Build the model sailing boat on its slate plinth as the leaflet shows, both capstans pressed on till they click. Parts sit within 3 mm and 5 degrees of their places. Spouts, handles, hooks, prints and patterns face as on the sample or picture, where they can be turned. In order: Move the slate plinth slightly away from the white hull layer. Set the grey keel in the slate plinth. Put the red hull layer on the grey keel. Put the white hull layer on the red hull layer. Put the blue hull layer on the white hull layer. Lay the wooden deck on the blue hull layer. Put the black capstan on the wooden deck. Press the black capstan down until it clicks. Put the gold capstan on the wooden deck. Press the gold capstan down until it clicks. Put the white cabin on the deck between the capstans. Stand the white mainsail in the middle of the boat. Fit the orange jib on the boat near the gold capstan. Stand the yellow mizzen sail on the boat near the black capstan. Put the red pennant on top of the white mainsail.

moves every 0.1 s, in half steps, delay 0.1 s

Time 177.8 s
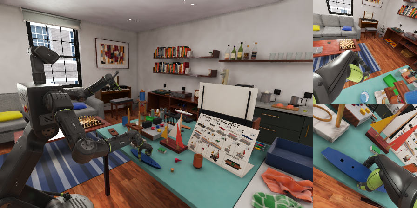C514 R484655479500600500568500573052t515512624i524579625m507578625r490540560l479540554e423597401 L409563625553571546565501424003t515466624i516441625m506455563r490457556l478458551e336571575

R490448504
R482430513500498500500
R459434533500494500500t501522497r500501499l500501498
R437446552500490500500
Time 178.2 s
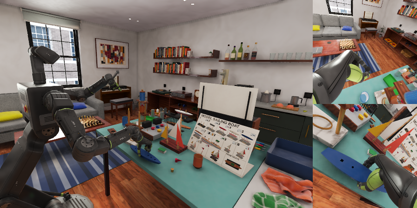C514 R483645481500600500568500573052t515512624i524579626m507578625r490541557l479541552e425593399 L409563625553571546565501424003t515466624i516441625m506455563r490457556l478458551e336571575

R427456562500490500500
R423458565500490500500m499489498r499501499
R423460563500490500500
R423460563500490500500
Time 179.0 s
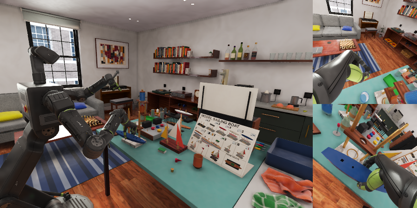C514 R453627507500600500557500582052t515512625i524579626m506578626r490543556l478542551e430599413 L409563625553571546565501424003t515466624i516441625m506455563r490457556l478458551e336571575

R425458562500490500500
R425460562500490502500 Lt501488496i502513496
R423460563500490502500
R425460562500490500500
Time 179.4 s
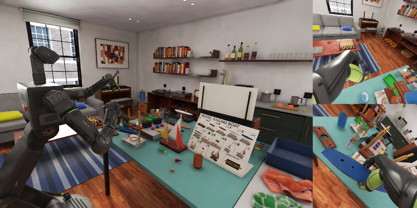C514 R437618521500600500550500587052t515512625i524579626m506578626r490543556l478542551e432604432 L409563625553571546565501424002t516465624i516440625m506455563r490457556l478458551e336571575

R432462557500490500500
R439466550500490500500
R455476535
R471484521502496500500
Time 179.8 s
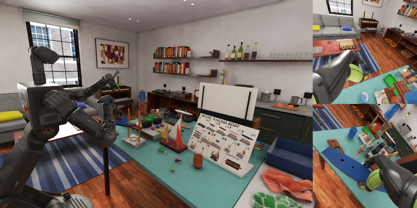C514 R422611534500600500543500590052t515512625i524579626m506578626r490543556l478542551e432606451 L409564625553571546565501424003t516465624i516440626m506455563r490457556l478458551e336571575

R485492508
hold
L498498498
hold
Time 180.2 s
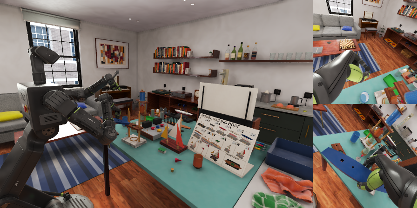C514 R418609537500600501541499591052t515512625i524579626m506578626r490543556l478542551e431606456 L409563625553571546565501424003t516465624i516440626m506455563r490457556l478458551e336571575

R498496500
hold
B500502500
B501506500
Lt500488496i502514495 B502513499
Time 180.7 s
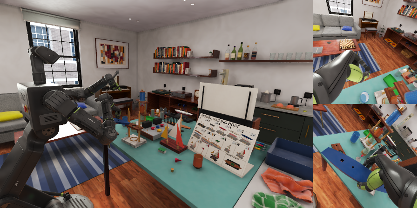C514 R418609537500600501541499591052t515512625i524579626m506578626r490543556l478542551e431605456 L409564625553571546565501424003t516465624i516440626m506455563r490457556l478458551e336571575

B502521499
B503528499
B504534499
B504539498
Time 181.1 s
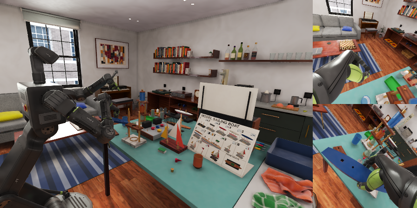C514 R413609542500600501542499591052t515512625i524579626m506578626r490543556l478542551e425605463 L404563631553571546564501424002t515465624i516440625m506455563r490457556l478458551e330571581

B505545498
B506550498
B506555498
R498498500498500500500 B506559497
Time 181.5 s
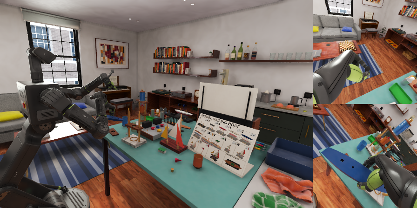C514 R400609556500600501542499591052t515512625i524579626m506578626r490543556l478542551e411605476 L392563645554571546564501423002t515465624i516440625m506455563r490457556l478458551e318571595

B507562497
B508565497
B508567497
B507568497
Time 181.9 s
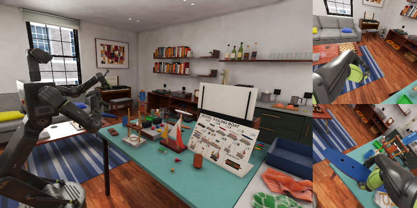C514 R382609575500600500543500590052t515512625i524579626m506578626r490543556l478542551e393605495 L374563664554571545563501423002t515465624i516440625m506455563r490457556l478458551e300571615

B507568497
B508567497
B508567497
B507565497
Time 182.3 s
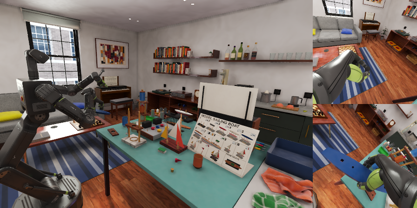C514 R362609596500600500544500590052t515512625i524579626m506578626r490543556l478542551e373605515 L355563685555571545563501422002t515465624i516440625m506455563r490457556l478458551e281571636

B507562497
B507559498
B506558501
B506554496
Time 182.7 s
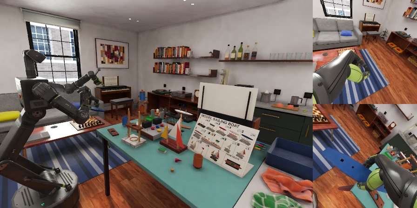C514 R347608612499600502544499590052t515512625i524579626m506578626r490543556l478542551e354605536 L341561700555570545562502422002t515465624i516440625m506455563r490457556l478458551e263571657

B506548497
B505542498
B503534498
R510504484 B502526498
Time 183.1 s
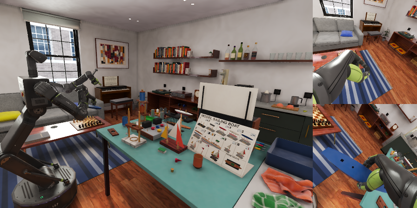C514 R329608633501600500545500589052t515512625i524579626m506578626r490543556l478542551e339605557 L323564723556571544562500421002t515465624i516440625m506455563r490457556l478458551e245573676

B502518499
B502512499
B501507500
hold
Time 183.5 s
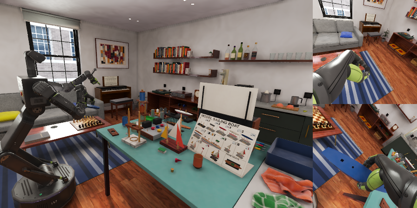C514 R325609637500600500546500589052t515512625i524579626m506578626r490543556l478542551e332605562 L320563726555571544561501421002t515465624i516440625m506455563r490457556l478458551e240573682

hold
Rt500522497
hold
hold
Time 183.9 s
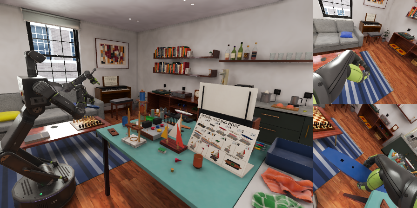C514 R324608638500600500545500589052t515512625i524579626m506578626r490543556l478542551e332605563 L319563727555571544561501421002t515465624i516440625m506455563r490457556l478458551e239573683

hold
hold
hold
hold
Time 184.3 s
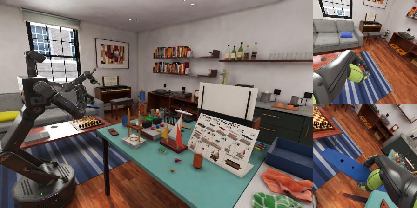C514 R324608638500600500545500589052t514512624i524579626m506579626r490543556l478542551e332605564 L319563727555571544561501421002t515465624i516440625m506455563r490457556l478458551e239573683

hold
R494498501500500500500 L494500499
L494500499500500500500 B502500500
B505500500
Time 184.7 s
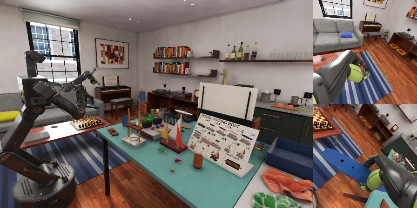C514 R324608638500600500545500589052t514512624i524579626m506579626r490543556l478542551e332605564 L319563727555571544561501421002t515465624i516440625m506455563r490457556l478458551e239573683

L496504503 B508500500
B511500500
B513500500
Rt502522497 B515500500
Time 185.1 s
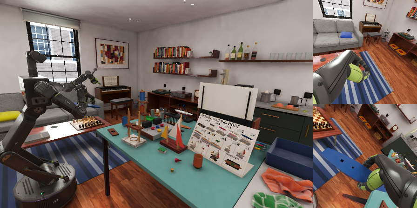C514 R326608640500600501545499589052t514512624i524579626m506579626r490543556l478542551e334605566 L321562729555571544561501421002t515465624i516440625m506455563r490457556l478458551e241573685

B517499500
B520499500
B523500500
B525500500
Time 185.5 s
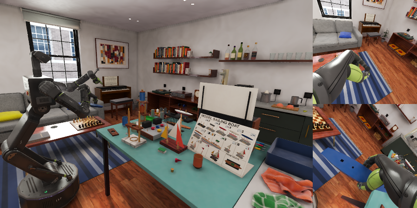C514 R331608645500600501545499589052t514512624i524579626m506579626r490543556l478542551e339605571 L326562734555571544561501421002t515465624i516440625m506455563r490457556l478458551e247573690

B528499500
B530499500
R498502500500500500500 B532500500
B534500500
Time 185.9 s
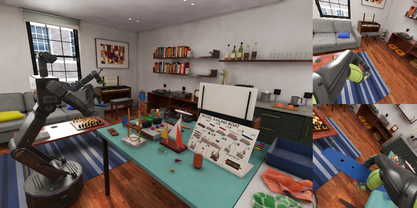C514 R340608654500600500545499589052t514512624i524579626m506579626r490543556l478542551e348605580 L334562743555571544561501421002t515465624i516440625m506455563r490457556l478458551e255573699

B536499500
B538499500
R496502503 B540499499
B542499499
